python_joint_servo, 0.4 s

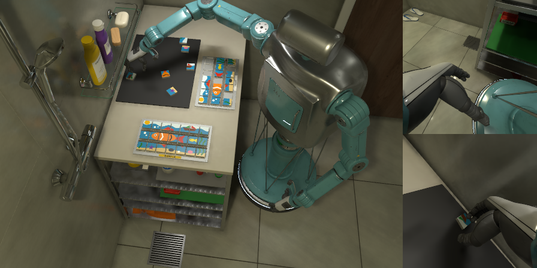R joints 82 83 -89 77 69 -41 38, 497 -636 865, 0 1 -100, 85 -52 -1, 44, tips 15 18 124, 21 76 126, 4 77 125. L joints -8 18 -16 68 52 -36 1, 213 190 472, -42 -51 -75, -87 -3 50, 96, tips 15 12 123, 21 -106 124, 4 -106 125. Torso joints 262. Base. Camera 954 572 2219, -31 -44 -84, -82 57 0
right.servo_j([1.426, 1.456, -1.562, 1.348, 1.212, -0.717, 0.665])
right.gripper.move(0.044)
right.move_thumb(0.015, 0.018, 0.124)
right.move_index(0.021, 0.076, 0.126)
right.move_middle(0.004, 0.077, 0.125)
left.servo_j([-0.142, 0.308, -0.280, 1.181, 0.908, -0.636, 0.022])
left.gripper.move(0.096)
left.move_thumb(0.015, 0.012, 0.123)
left.move_index(0.021, -0.106, 0.124)
left.move_middle(0.004, -0.106, 0.125)
torso.move(0.262)
base.move(0.000, 0.000, 0.000)

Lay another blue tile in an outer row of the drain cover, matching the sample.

right.servo_j([1.468, 1.297, -1.617, 1.171, 1.049, -0.835, 1.030])
right.move_middle(0.004, 0.076, 0.125)
left.servo_j([-0.142, 0.308, -0.281, 1.179, 0.909, -0.635, 0.020])
